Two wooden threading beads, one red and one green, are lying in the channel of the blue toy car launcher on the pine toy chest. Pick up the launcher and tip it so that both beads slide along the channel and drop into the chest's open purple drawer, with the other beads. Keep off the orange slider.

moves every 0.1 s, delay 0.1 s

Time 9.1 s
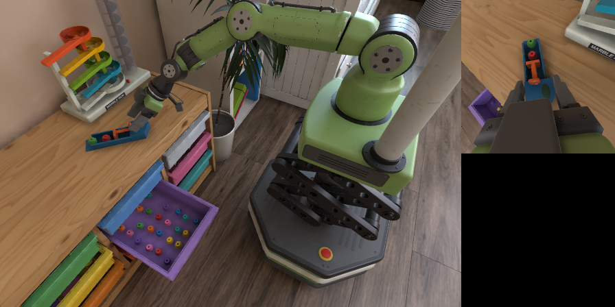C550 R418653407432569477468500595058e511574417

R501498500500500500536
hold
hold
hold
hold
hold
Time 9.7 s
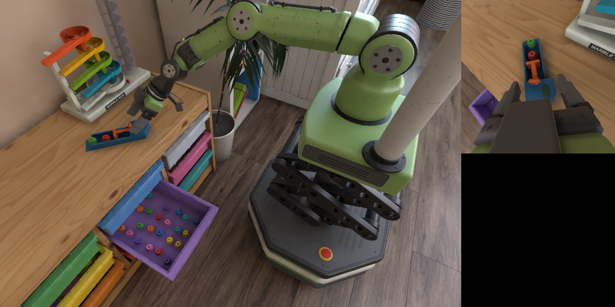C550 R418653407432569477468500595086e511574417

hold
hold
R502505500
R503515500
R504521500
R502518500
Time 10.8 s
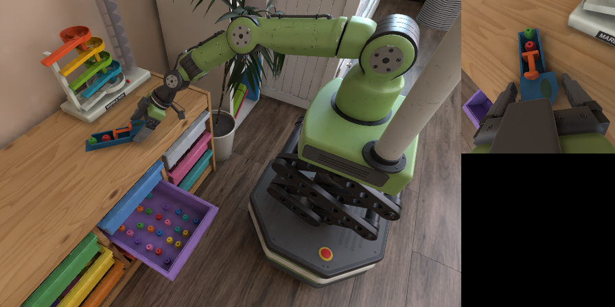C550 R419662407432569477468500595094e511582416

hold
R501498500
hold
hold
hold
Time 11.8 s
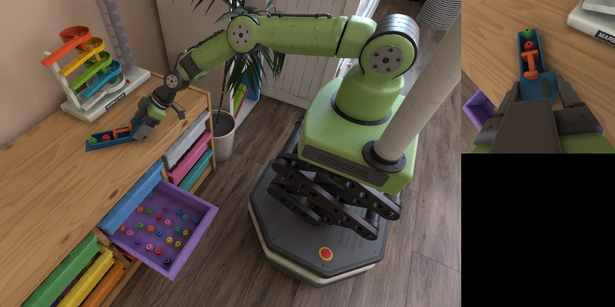C550 R419661407432570478469500595072e511582416

R501479500
R501480500
R501484501
R501489501
R501494500
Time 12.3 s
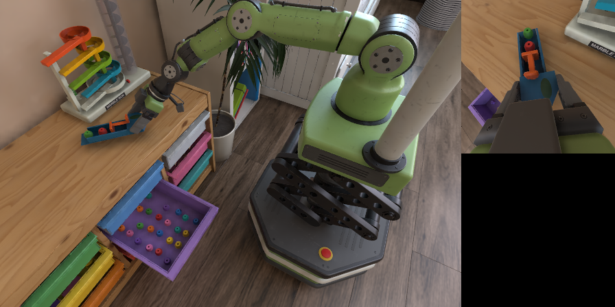C550 R419653407432570478469500595072e511574417

hold
hold
hold
R505497493499497501500
R509496484499495502500
R515496475500493503500
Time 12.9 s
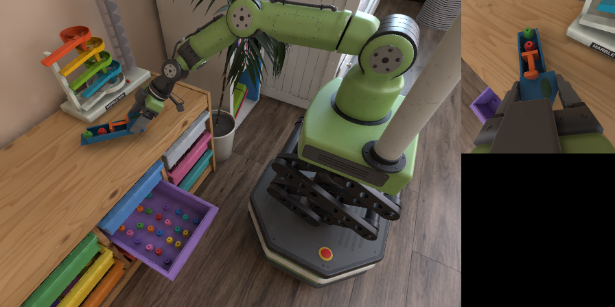C550 R420652406432569476467500594072e511572417

R519497469500491503500
R524498462499489502500
R528498458499488502500
R532500455499487503500
R534501455499488503500
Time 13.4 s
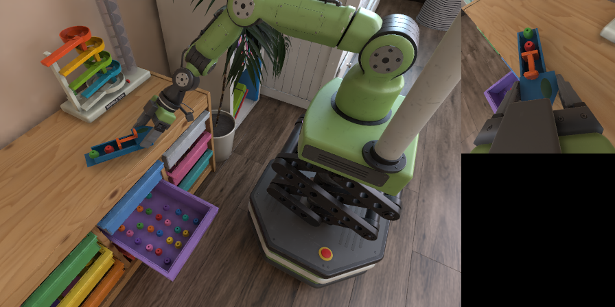C550 R431652388434566464451499587072e511565416

R536503456499489502500
R537505456500490501500e498497494
R538509459500490501500
R538514461500490501500
R535523466499490501500
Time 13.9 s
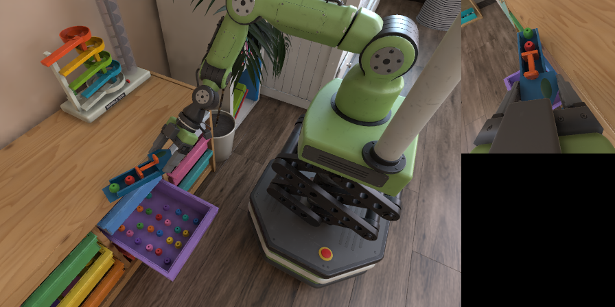C550 R449656366440564452436497577072e511562414

R530534471500489500500
R524543480500489500500
R519548486501489500500
R515551492501490500500
R511551496501491500500
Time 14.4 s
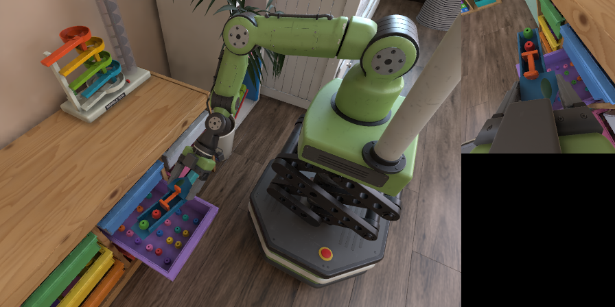C550 R462676354451565442422497563072e508579410

R508549501502492500500
R505545503502493500500
R504538504502494500500
R503531504501495500500
R501522503501497500500
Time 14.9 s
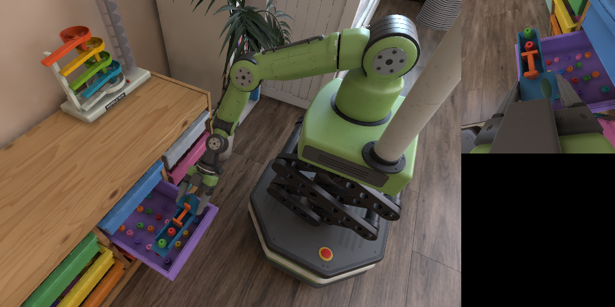C550 R465700354459567438414496552072e513603406

R501515503501498500500
R501507502
R501502501
R500499500
hold
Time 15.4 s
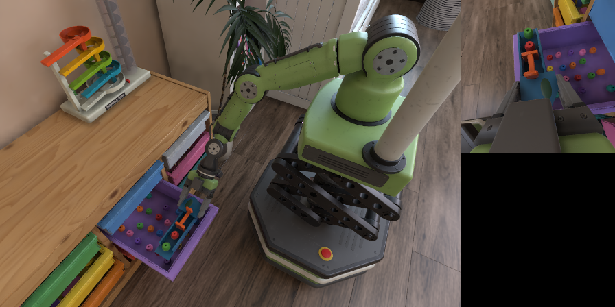C550 R465707355461568438413495549072e516612404

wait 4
R500497500
hold
hold
R500498500
hold
hold
R499501499501500501500
R497504498504500502500
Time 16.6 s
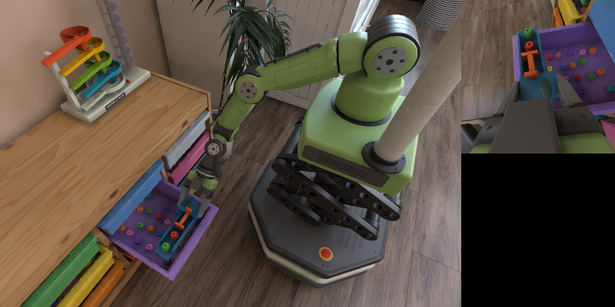C550 R465706355461568438413495549072e516612404

R495507495507500502500
R494508494510500502500
R495506492512500501500
R496503492514499500500
R497499493514499500500
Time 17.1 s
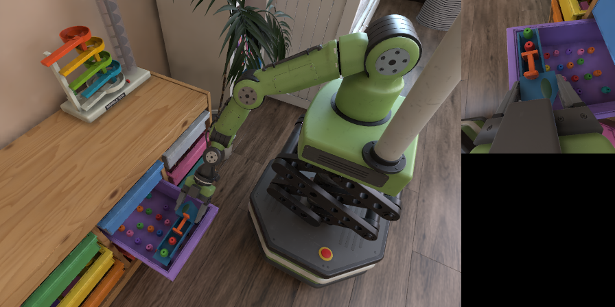C550 R462711353459575447413487548072e514610397

R499497495515499499500
R499496495515499498500
R498495494515498498500
R498496493515497498500
R497496492515498497500
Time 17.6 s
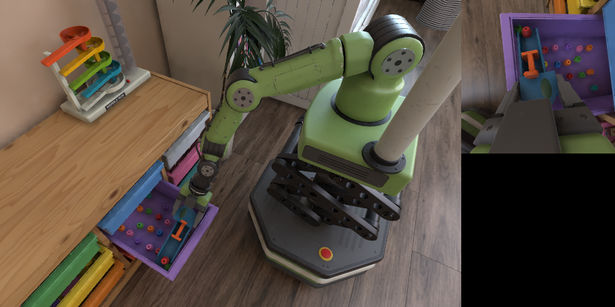C550 R461710349462587468412477541072e509601382

R496497491514499496500
R495498491512500495500
R495499492511500495500
R496498493509500495500
R501494500507500496500
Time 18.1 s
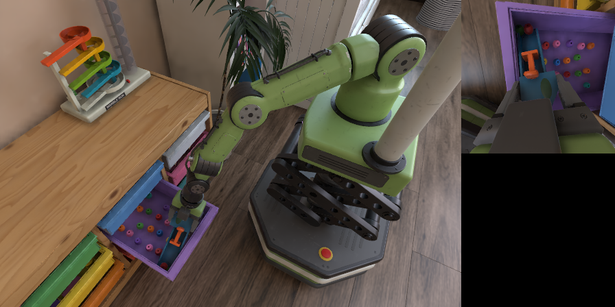C550 R459710345470595489409475533072e510601366

R506490509504500498500
R509490516
R511494519
R512497520
R512498521
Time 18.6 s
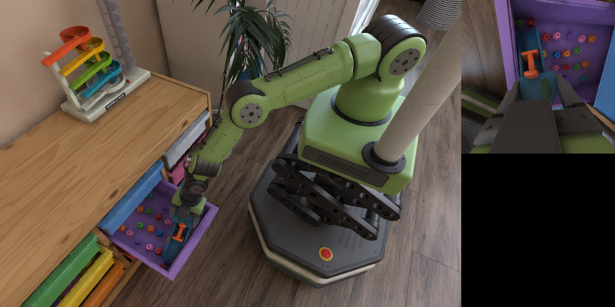C550 R461708350474596496408476531072e509596365

R511497519e495490517
R510495516499500500500
R506495509
hold
hold
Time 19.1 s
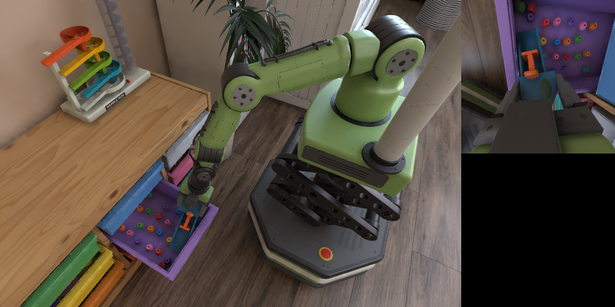C550 R466707358473596495408476531072e506591373

hold
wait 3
R501487507494501502500
R502474514488503503500
R500459522484505503500
R499452523483505502500
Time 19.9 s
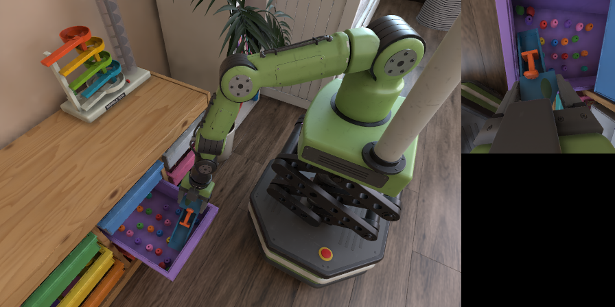C550 R466702361471595488409477535072e505586379

R495445525484505502500
R492442525486505502500
R489440524489505502500
R486440523491505502500
R482441523492505501500
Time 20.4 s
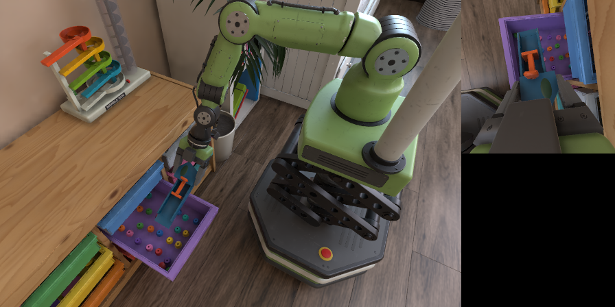C550 R463676373466589468413484548072e507565403

R478444524492506501500
R471449526491507502500
R464457527490508503500
R456472529489513503500
R452487527489520504500
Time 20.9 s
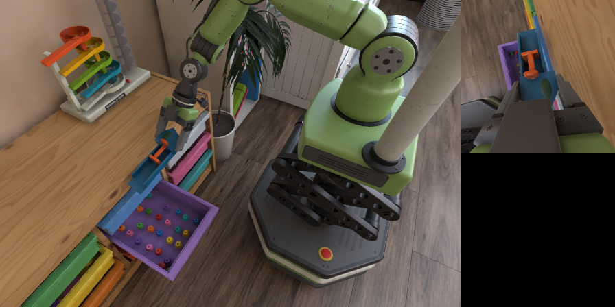C550 R450650385460582459420490559072e514551414

R455499523491525504500
R461505519493528504500
R467509516495528504500
R471512515496527504500
R475514513497524504500
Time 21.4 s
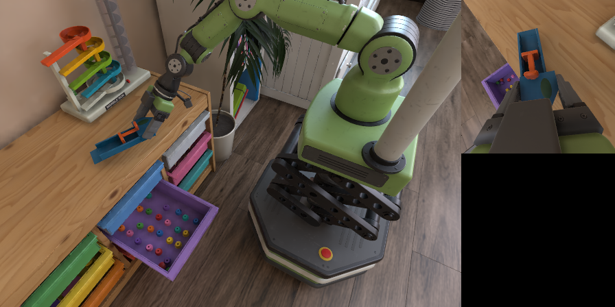C550 R428649396440574469451498587072e512563417

R479516511497521504500
R485518507498516503500
R490519506499512502500
R495515503500507502500
R498511501
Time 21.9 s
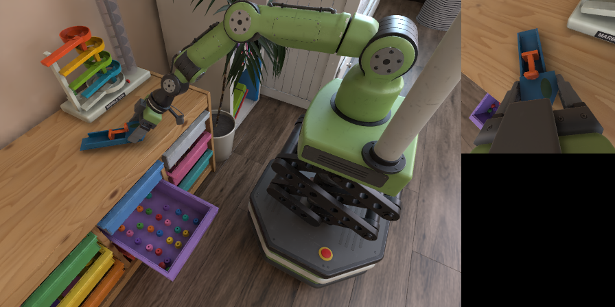C550 R418658402430570487482500598072e509574412

hold
R501500500
hold
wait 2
R501499500500500500523
hold
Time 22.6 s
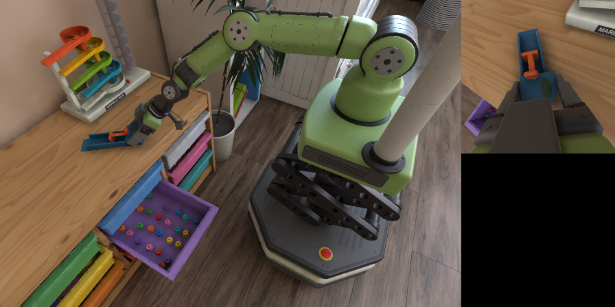C550 R417662402429569489485500599072e509578411

hold
hold
hold
hold
R502497500
R506489501e504488508
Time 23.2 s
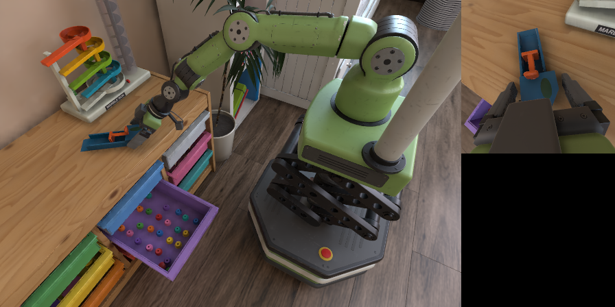C550 R417662402429569489485500599094e509578411

R512479502
R518469502
R521465500
R521465500
R519469500
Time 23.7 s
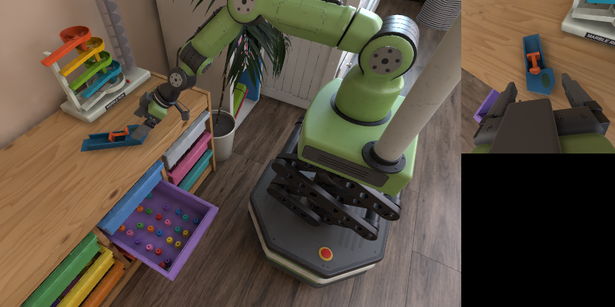C550 R425649402428569489485500599094e511564416

R516474500
R512479499
R507487499
hold
hold
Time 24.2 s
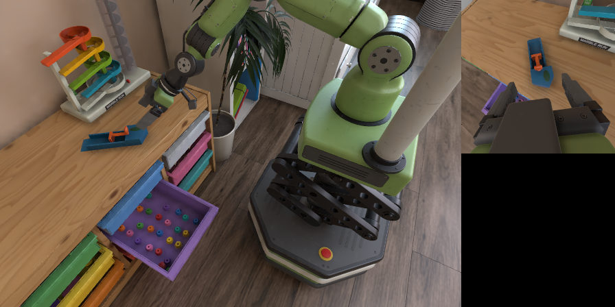C550 R431640402429569489485500599094e515551418

hold
hold
hold
hold
hold
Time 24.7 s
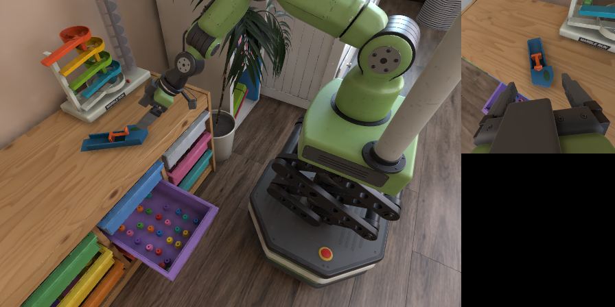C550 R431640402429569489485500599094e515551418

hold
hold
hold
hold
hold
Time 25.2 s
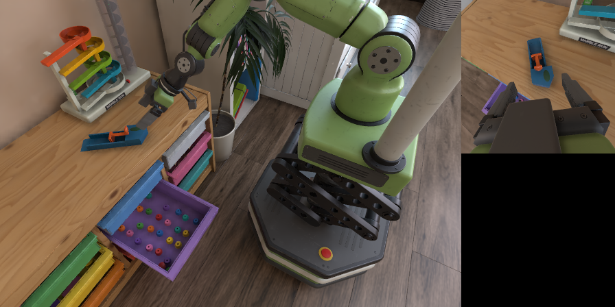C550 R431640402429569489485500599094e515551418

done
